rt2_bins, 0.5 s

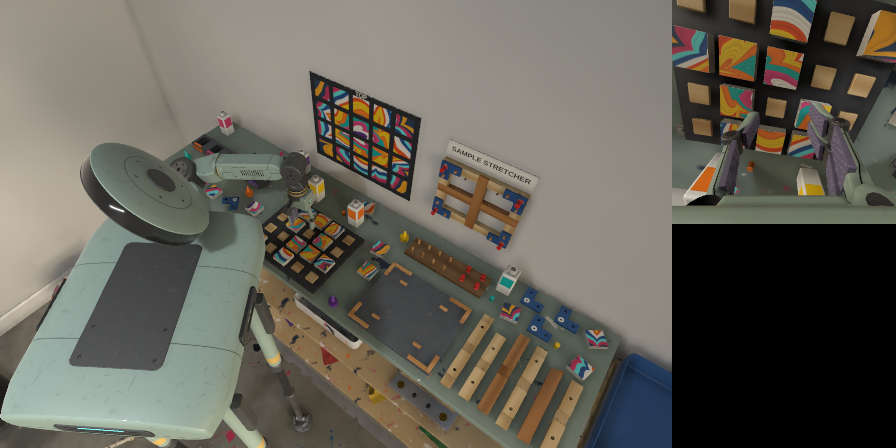R 519 -198 83, 0 0 -100, 42 91 0, 62. Base. Camera -377 -422 1162, 63 8 -77, 7 -100 -4

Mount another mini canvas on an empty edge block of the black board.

0 175 210 128 127 127 193 123 128 128 128
